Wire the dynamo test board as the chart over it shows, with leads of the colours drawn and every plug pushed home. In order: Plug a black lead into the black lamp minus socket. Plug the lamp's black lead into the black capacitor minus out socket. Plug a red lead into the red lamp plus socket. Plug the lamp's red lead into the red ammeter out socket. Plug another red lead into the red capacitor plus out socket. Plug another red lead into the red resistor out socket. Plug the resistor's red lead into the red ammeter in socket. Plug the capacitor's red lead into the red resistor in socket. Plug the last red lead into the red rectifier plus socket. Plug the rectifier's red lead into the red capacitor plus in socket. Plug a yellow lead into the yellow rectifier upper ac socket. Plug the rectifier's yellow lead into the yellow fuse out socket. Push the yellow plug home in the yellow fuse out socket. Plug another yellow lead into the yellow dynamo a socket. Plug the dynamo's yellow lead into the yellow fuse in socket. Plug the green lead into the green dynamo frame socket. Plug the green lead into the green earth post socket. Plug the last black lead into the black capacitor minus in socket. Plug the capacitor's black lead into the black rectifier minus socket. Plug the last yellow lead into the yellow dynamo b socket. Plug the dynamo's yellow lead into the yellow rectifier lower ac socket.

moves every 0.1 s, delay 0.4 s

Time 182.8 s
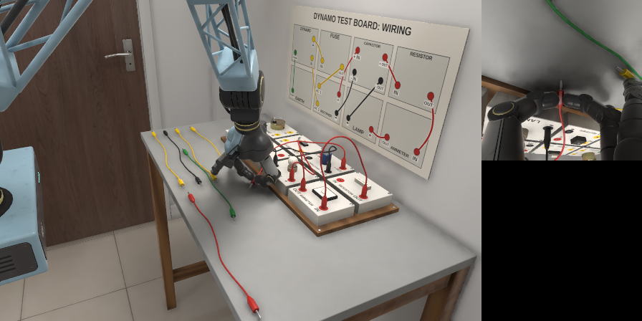C527 R509617459511595528420492560003t500484658i530610668m500511660r470594676e472469362

R500473499t500511493i500494503m500485492
R500457500i500496502
R501446501i500496502
R501441500i500496502
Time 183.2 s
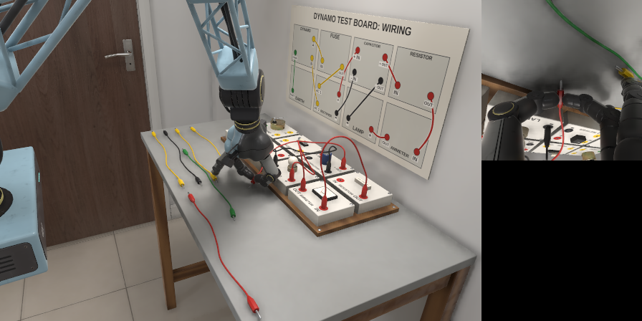C527 R509616459511595528420492560003t500484658i530607670m500511660r470594676e472469362

R500444500500499500500
R500456501500495500500
R501470502501489500500i500497501
R501484502502480501500
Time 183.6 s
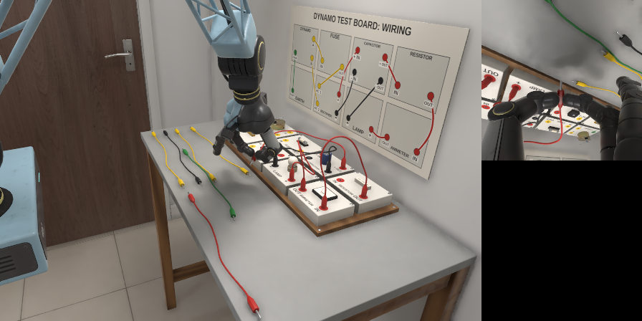C527 R509599459512595528420493559003t500484658i530601674m500511660r470594676e464462356

R501492502502472500500
R502497503502469500500i500498501
R501499504503468500500
R501500503503467500500
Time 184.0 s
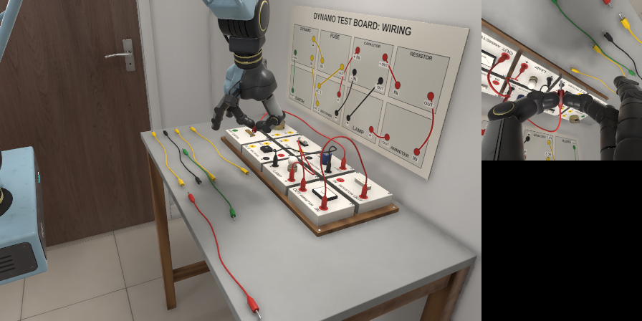C527 R509579459510595529413494549003t500484658i530597676m500511661r470594676e457459347

R502500503503466501500
R501500505502466501500
R501501505502466501500
R501501504502466501500
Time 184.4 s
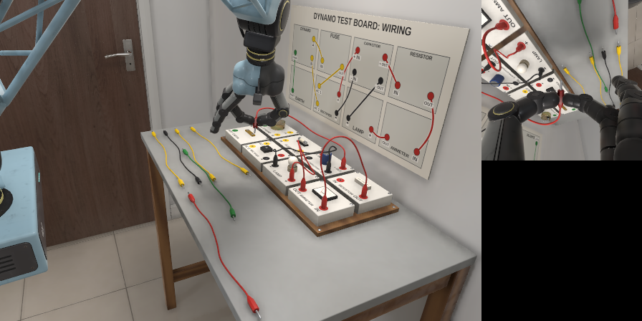C527 R509577460495594534400493504003t500484658i530595676m500511661r470594676e470475335

R501503505502466502500
R501506505502466502500
R501507505502466502500
R500509505501466502500
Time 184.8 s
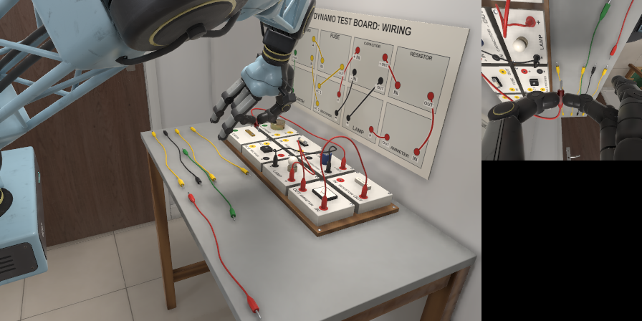C527 R509577461477593530412493454003t500484658i530594677m500511661r470594676e485494332

R500511506500466502500
R500514506500467502500m500483490
R500516506500469502500
R500522504500476501500
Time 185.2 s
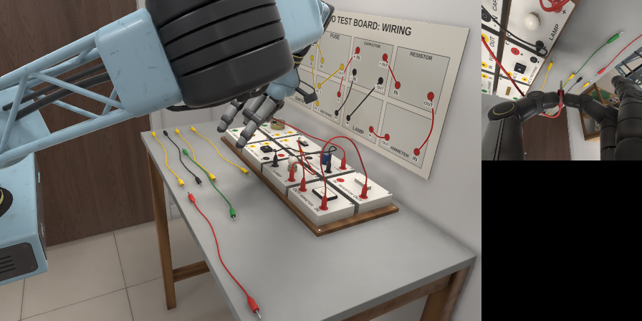C527 R510579463464591519441493419003t500484658i530594677m500511661r470594676e496510340

R499529503500484500500
R499540501500491500500e508526509
R500549501
R500545501
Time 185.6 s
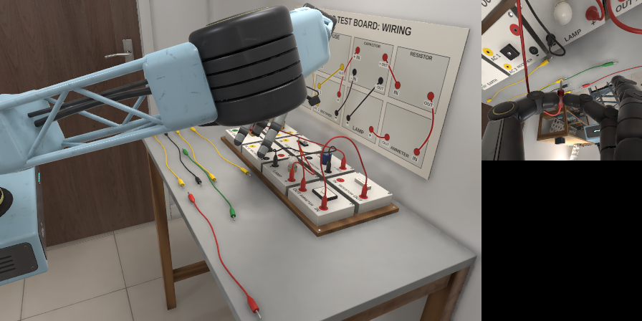C527 R510586465456590498491493401003t500484658i530594677m500511661r470594676e503520355

R499531500
R499516500
hold
hold
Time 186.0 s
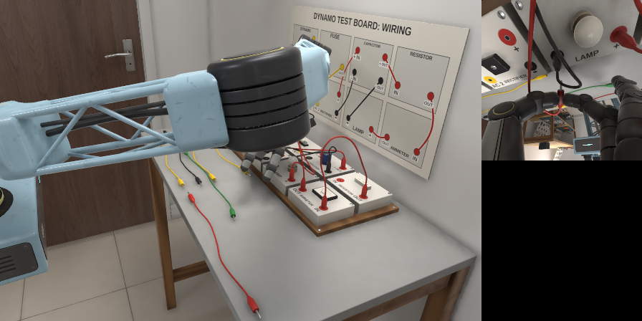C527 R510602465456589493503493400003t500484658i530594677m500511661r470594676e506531359

hold
R504498501
R508496501500500499500
R508493501500500498500
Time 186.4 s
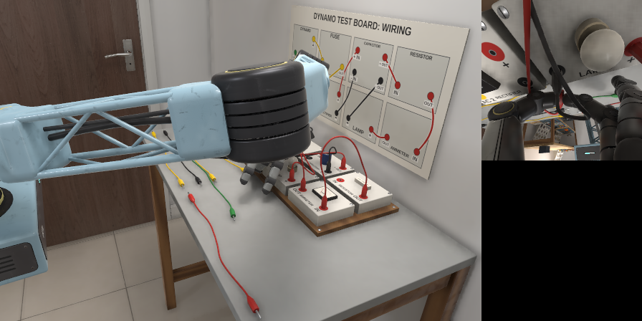C527 R510611465456589493503493400003t500484658i530594677m500511661r470594676e507535359

R507491500500500497500
R508491500500499496500
R510492499500499496500
R510494499500500497500
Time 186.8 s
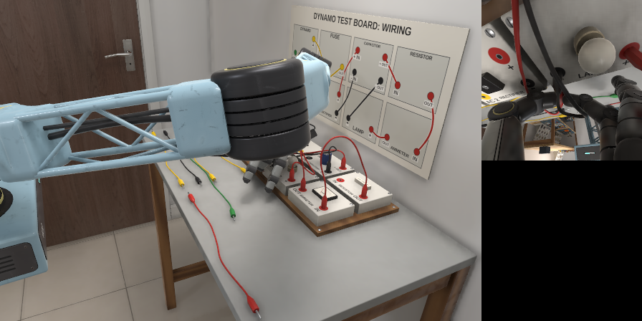C527 R512610465457590493502493400003t500484658i530594677m500511661r470594676e507535360

R509495499500500497500
R507498500
R505499500500500498500
R503498500
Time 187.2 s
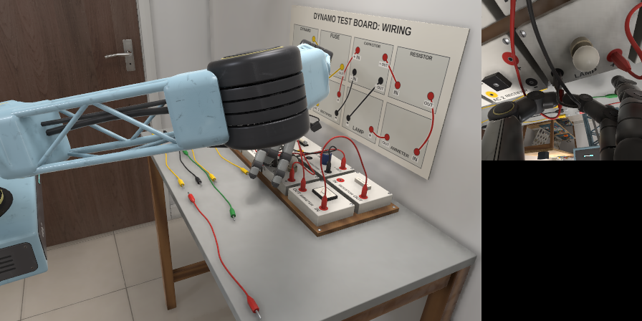C527 R515606465462592493503493400003t500484658i530594677m500511661r470594676e506531360

R501493500
R499485501500503500500
R499476502500507500500
R500465503500510500500e495483495
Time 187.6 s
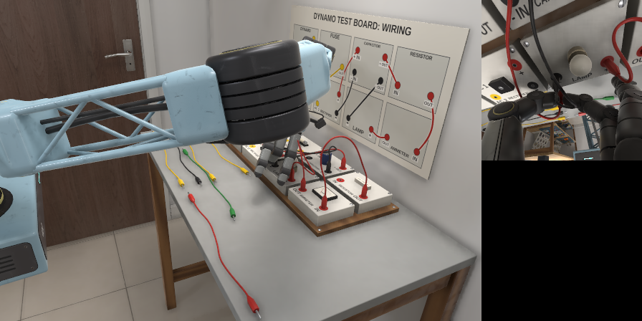C527 R518605465464593493503493400003t500484658i530594677m500511661r470594676e506530361

R502458504500514500500e493480493
R509462501501520500500e492480488
R516469498501525500500e492483483
R521473495501529500500
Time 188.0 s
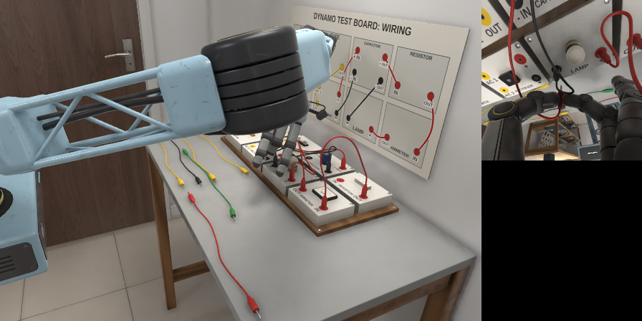C527 R518597466464593495495493400003t500484658i530594677m500511661r470594676e505526360

R523476494501531500500
R524479492501532499500
R526484490501532499500
R527489486501532499500
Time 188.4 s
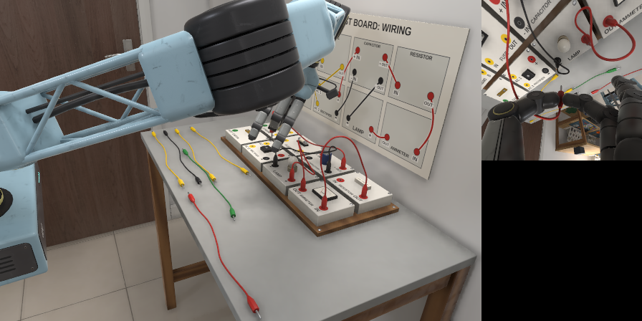C527 R523581466465593508464494407003t500484658i530594677m500511661r470594676e502517355

R528495483501532499500
R528498482501532499500
R528499482501532498500
R528502482501532498500
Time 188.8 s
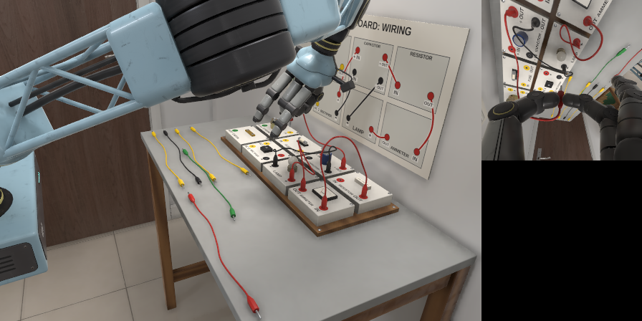C527 R534573463473593524425495434003t500484658i530594677m500511661r470594676e497509346

R527505482500532498500
R526511483500531499500
R525514485500530499500
R519521487500526498500
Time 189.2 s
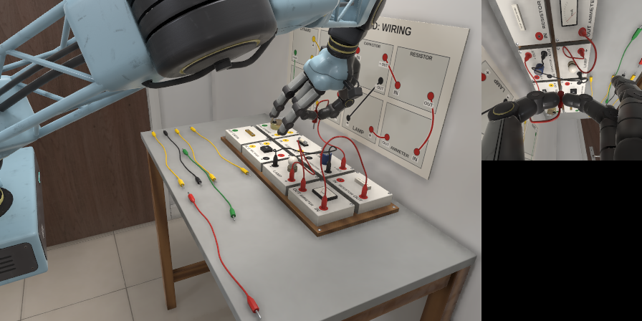C527 R545572457487593533404497472003t500484658i530594677m500511661r470594676e491502337

R513528491500521498500
R507540494499515499500
R503547497499510499500e507508505
R500542499e508512502
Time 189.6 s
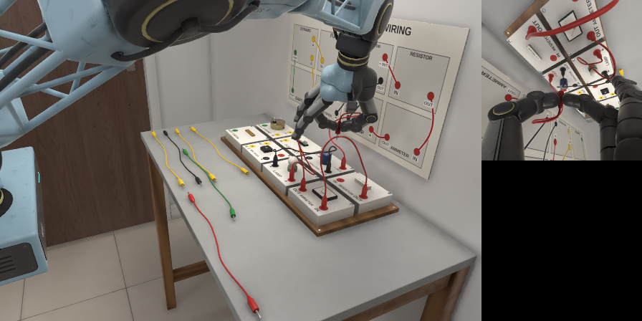C527 R559577449507593535403498524003t500484658i530594677m500511661r470594676e485494333

R500528499e507510501
R499514500500500500500e503504501
R499505501
hold
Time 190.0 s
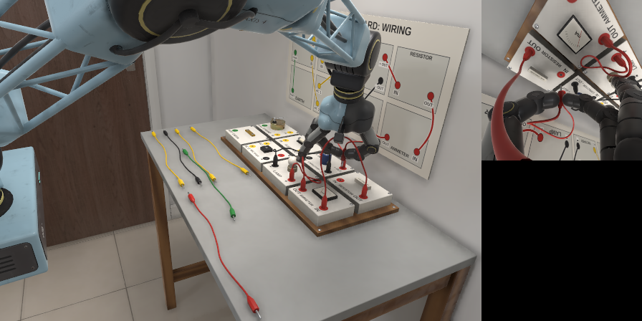C527 R562595446515593533410499543003t500484658i530594677m500511661r470594676e485493335

hold
hold
R500504500503499497500t500513492i500501499m500480487r500501500
R501507500506499495500t500518489m500473481
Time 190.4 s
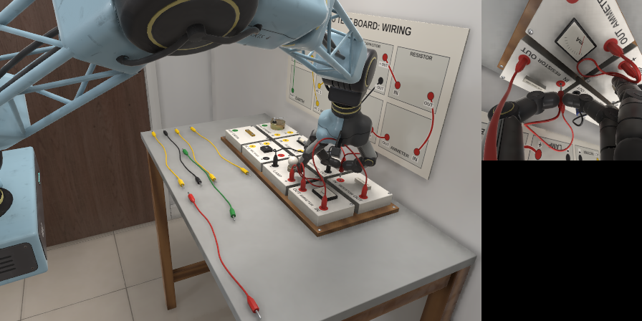C527 R562600446515593533410499544003t500484658i530595676m500511661r470594676e487496336

R502508500505500496500t500518488m500472480
R501507502i500499501
R501506504t500519488
R501504502500500500500
R500504500
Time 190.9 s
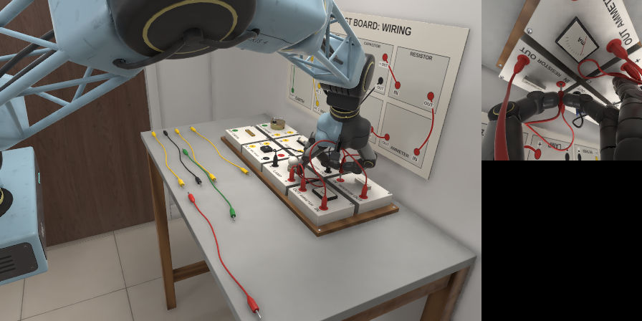C527 R562602446517591537410500543003t500484658i530596676m500511661r470595676e487496333

R500505499501500502500
R500506499504500507500
R501506500506500510500
R501505500504500508500m500470478
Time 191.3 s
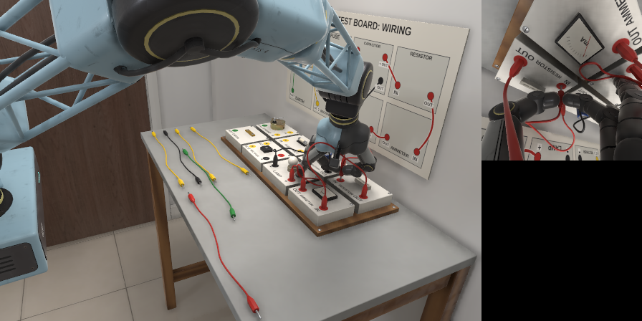C527 R562604447518591538410500543003t500485659i530597676m500511661r470595676e487498333

R499505501502500505500
hold
hold
hold
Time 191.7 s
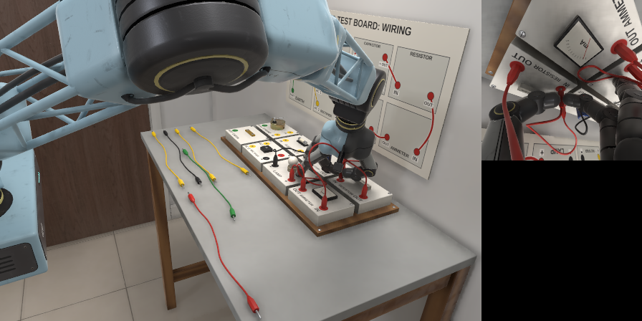C527 R563605447510590543410489543003t500485659i530596676m500512662r470595676e490506330

Rt500521486m500466473
R499504500t500524483m500462467
hold
R500505501m500461466
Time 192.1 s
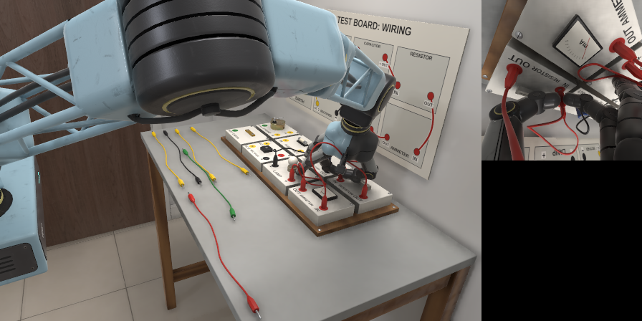C527 R563606447506589544411485543003t500486658i530595677m500512662r470595676e491509329

hold
hold
hold
R499508500
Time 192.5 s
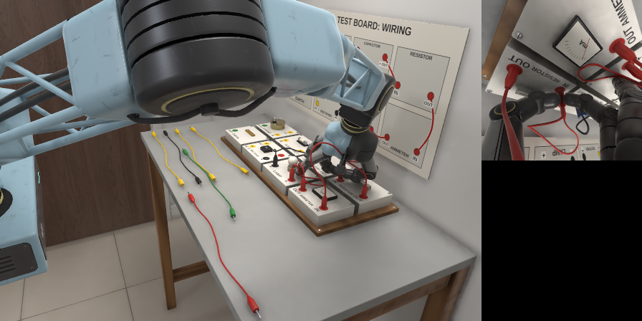C527 R563606447506589544411485543003t500486658i530595677m500512662r470595676e491509328

R499511500
R499511500
R499511500
R499513500
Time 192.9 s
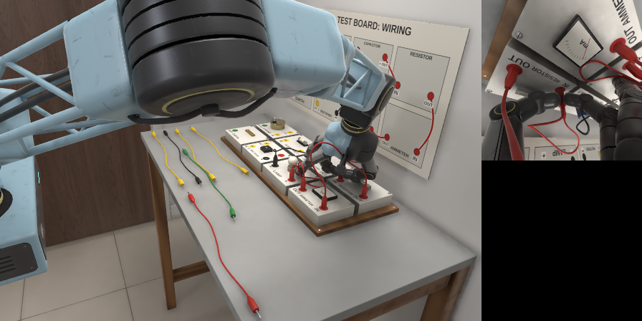C527 R563606447506589544411485543003t500486658i530595677m500512662r470595676e491509329

R499514500
hold
hold
hold
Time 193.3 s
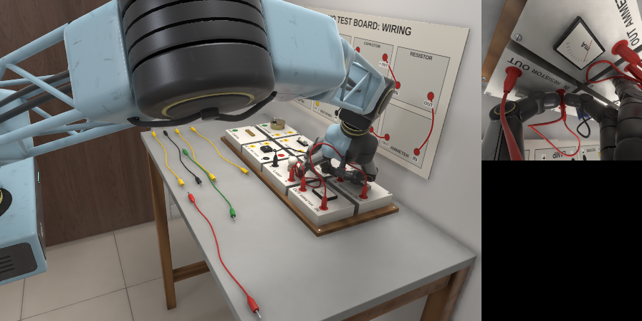C527 R563607447506589545411485543003t500486658i530596676m500513662r470595676e492510328

R499511500t500521485i500502499m500464470r500502499
R499508500t500511492i500506497m500478484r500513493
R499506501t500498498i500516491m500498495r500519490
R499505501t500493500i500526482m500506498r500523486
R499504500t500492501i500526481m500507498r500519487
Ri500522482m500508500r500512490
Ri500521482m500504501
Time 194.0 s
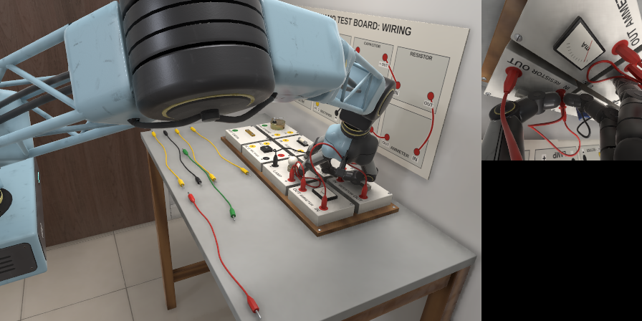C527 R563607447506589545411484543003t500486658i530596676m500513662r470596675e491510328

Ri500518484m500501501
Rt500496502i500518483
R498499500t500495503i500516484m500499500r500503497
Rt500495503i500516484
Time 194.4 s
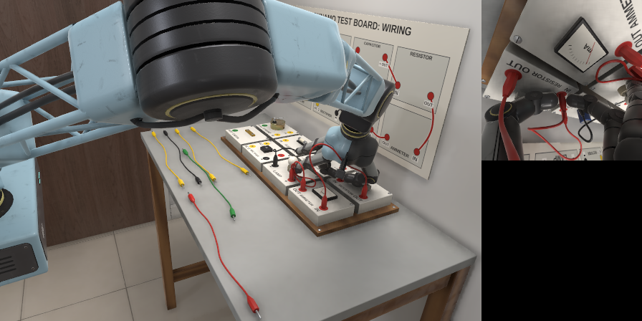C527 R563609447506589544411485543013t500482656i530614666m500518659r470622659e492510329

Rt500495503i500515485r500503497
Ri500512487r500503497
Ri500510489
Rt500495502i500508491r500503497
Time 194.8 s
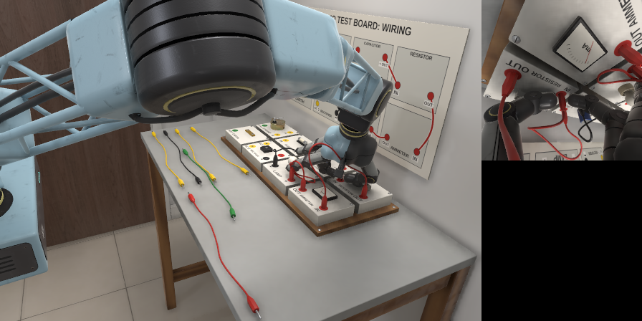C527 R563609447507590544412486544015t500481657i530623659m500520660r470620661e491509329

Rt500495502i500506493r500506494
Ri500503496
Ri500502497
Ri500502497
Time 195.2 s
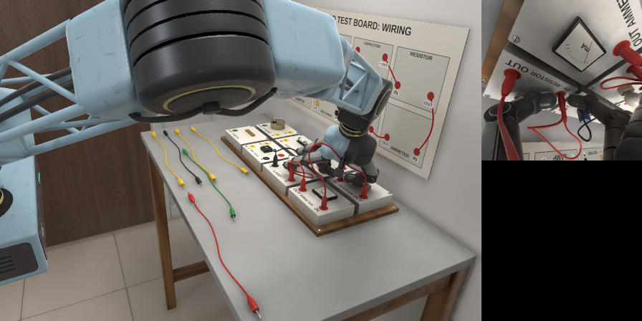C527 R563608447507590544411485544016t500479658i530630652m500519660r470618662e491509329

Ri500501499
Rt500498501i500501499
Ri500500499
hold
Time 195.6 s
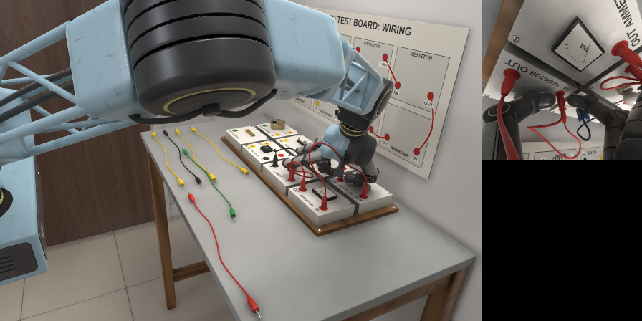C527 R562608447506590544411485544018t500478658i530630651m500519660r470619662e491509329

R500501499t500499501i500500499
R497495492i500499500
R493486484
R491472480t500501499i500499500
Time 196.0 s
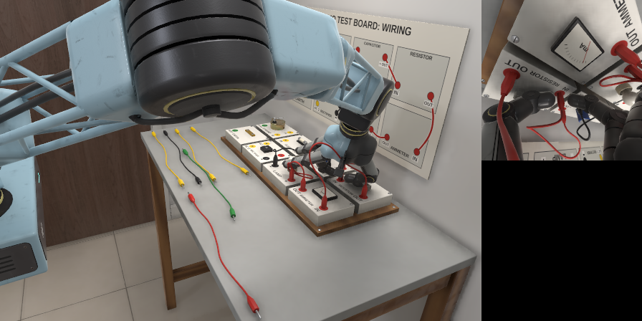C527 R562608447506590544411484544018t500477659i530629653m500519660r470619662e492509329

R491461480t500502499i500499500
R492450482i500506494
R494446487501496501500t500502499i500506494
R494454494500493501500i500504496
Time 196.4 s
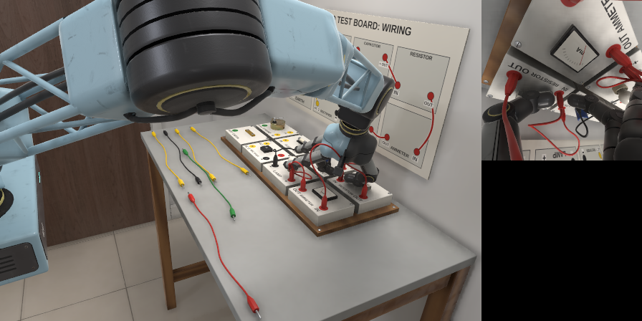C527 R561607446506590544412484544019t500477659i530624658m500519660r470619662e489507326

R492467498498489501500i500503497
R488481501496481501500
R482491502495473501500i500504497
R478497501495467501500i500505496
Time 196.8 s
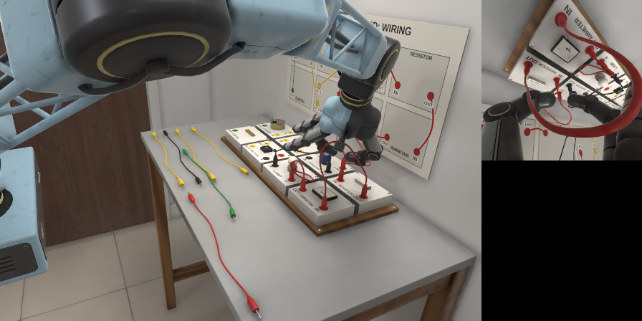C527 R558589438507589544411485544018t500478659i530618663m500519660r470619662e481498320

R475499501494463500500
R474500501493462499500i500505496
R473500503493462498500i500505496
R473500502494463498500
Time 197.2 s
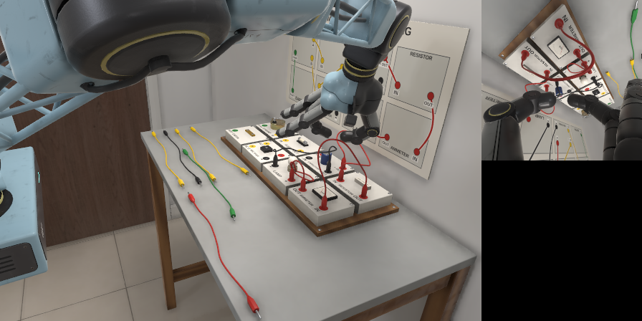C527 R553577437497591541404486524017t500479658i530616664m500519660r470619662e482499321

R473500502494463497500
R473500502494462496500e507502515
R472500502495462495500
R472500501496463495500
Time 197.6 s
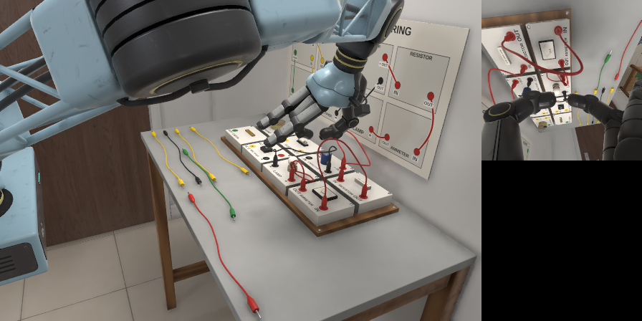C527 R542577436480594526405487472017t500479658i530621660m500519660r470619662e488503326

R472500501497463495500
R472500502498463494500
R473501501499463494500
R472501500500464494500e499502495
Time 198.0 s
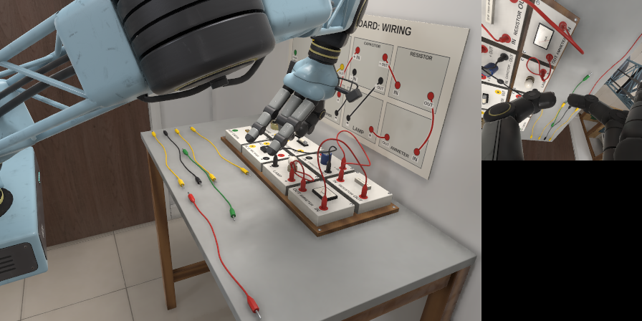C527 R530577437477597505434488426017t500479658i530625657m500519660r470619662e490504332

R472503500501464494500e499505491
R472504499501464494500e498505488
R472503499502464495500e498508486
R472503500503463496500e499512483
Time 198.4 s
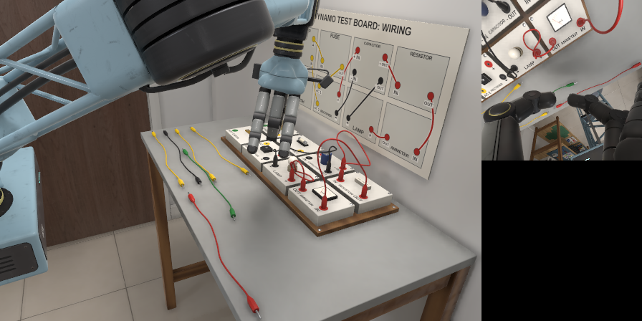C527 R517577437489599490490489401017t500479658i530625657m500519660r470619662e489502333

R473504500504463496500e499515479
R473504499505464496500e499520477
R472504499506464497500
R473505499506464499500
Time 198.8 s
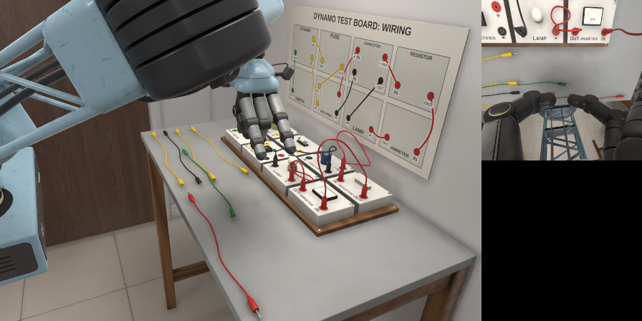C527 R505578436504599490542489410017t500479658i530625657m500519660r470619662e489504328

R473506499506464499500
R474511499506464500500e503542478
R474517499506464501500e504549480
R474531500506464502500e504557481
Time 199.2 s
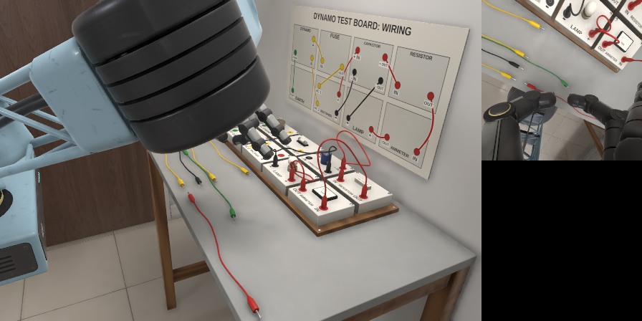C527 R493580436514599502583490446017t500479658i530625657m500519660r470619662e488512319

R474544500506465502500e503564484
R481550500505472502500e501561488
R488548500503482502500e499547491
R493540500501492502500e499532496
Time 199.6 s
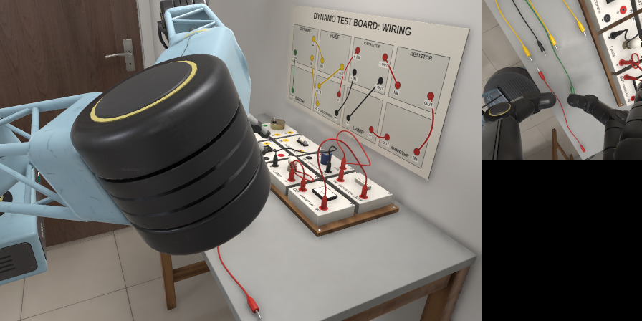C527 R481585436509598518600491497017t500479658i530625657m500519660r470619662e489529309

R498530500500498501500
R500516500
hold
hold
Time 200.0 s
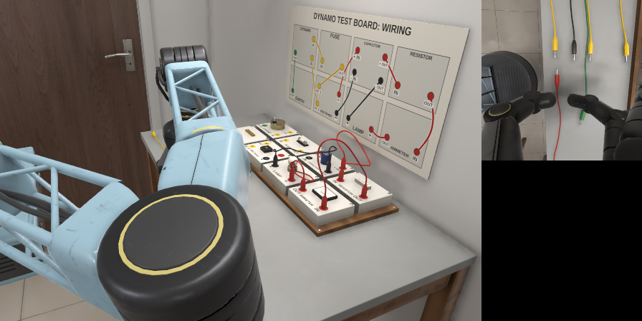C527 R473605436497596526592492537017t500479658i530625657m500519660r470619662e490554304

hold
hold
R498506505
R496511510
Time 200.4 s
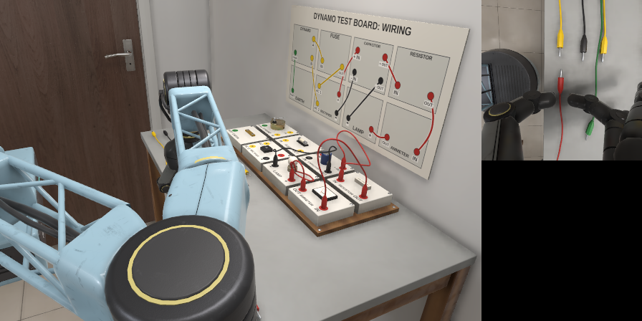C527 R472613437496596526592493539017t500479658i530625657m500519660r470619662e489559304

R496513510500499500500
R498511507e504510505
R499510503
R499509501
R499506500
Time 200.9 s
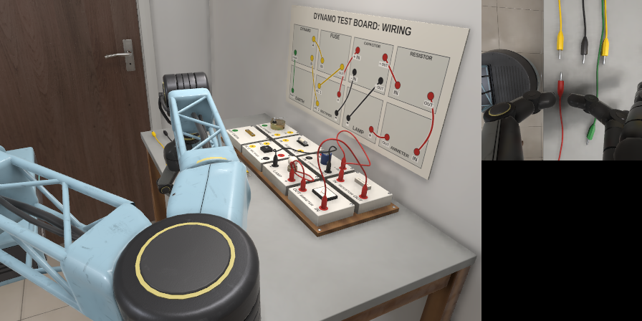C527 R471616439496596526592493539017t500479658i530625657m500519660r470619662e491560306

R500502500
hold
hold
R500499500t500501500m500498500
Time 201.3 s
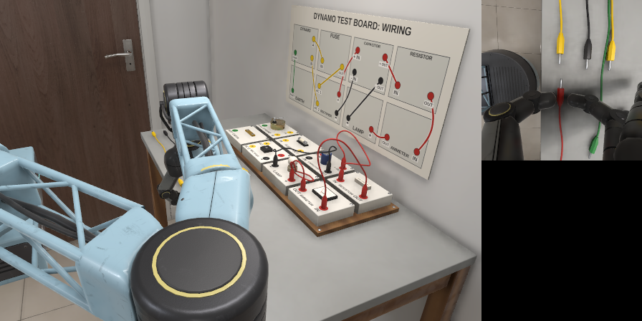C527 R471620440496596526592493540017t500479658i530625657m500519660r470619662e492563308

R500498500t500504500m500495500
hold
Rt500504500m500495500
Rt500504500m500495500
Rm500495500
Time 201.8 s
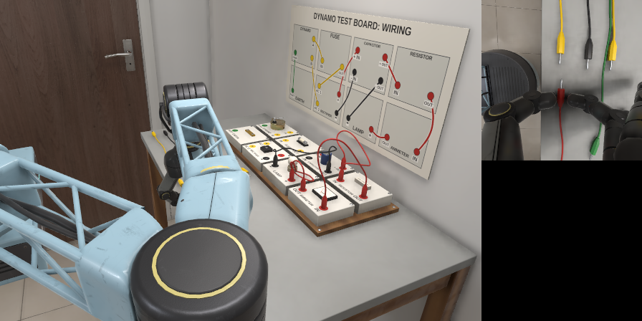C527 R471621440496596526592493540015t500479658i530625657m500518660r470619662e492563308

Rt500504500m500495500
R500498500t500500499i500499501m500497498
R500487500t500502498i500496503m500495496r500503497
R500474500t500504498i500495504m500494497r500502498e501485500
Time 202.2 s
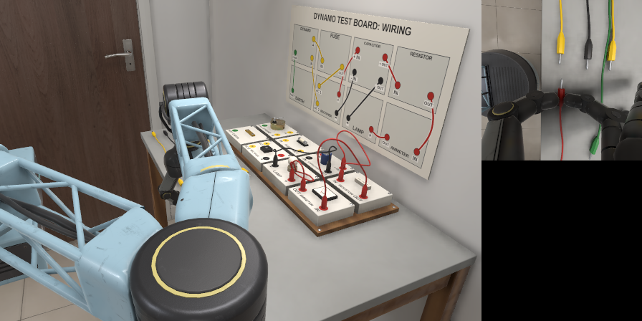C527 R471620440496596526592493540006t500483658i530625657m500513660r470619662e492563308

R500459500t500505498i500494505m500494497r500501499
R500450502500501500500i500492506m500493497r500499500e502470504
R497455507499503499500t500505497i500492506m500492496e506470514
R494467515498506499500t500506497i500492506m500491496r500499500
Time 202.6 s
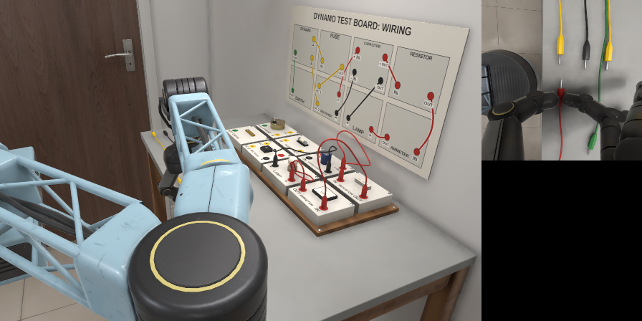C527 R471618440496596526592493540004t500484658i530624658m500511660r470619662e492561308

R490481527495512499500t500506496i500493505m500490495
R486493536494517499500t500507496i500494504
R485498541493519498500i500495503m500489494r500504497e519459569
R485499541493519499500t500508495i500496502m500488493r500504497e515465572
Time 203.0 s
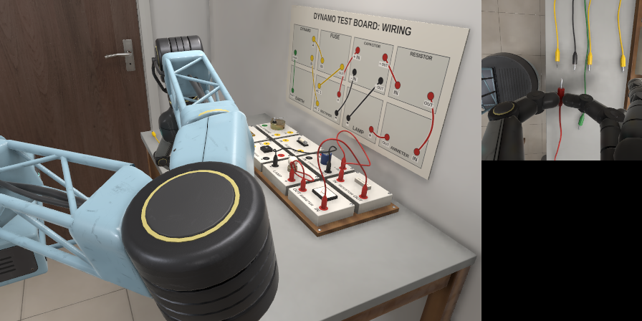C527 R470597442498597526593492536003t500484658i530614665m500511660r470612667e493549310

R484500541493519499500t500509495i500496502m500487493e510468573
R484501541493519500500i500496502r500503498e505473572
R485500541493519500500t500510494i500496502m500486492r500502498e500475570
R485500541493519500500i500496502m500485491r500502499e498482567
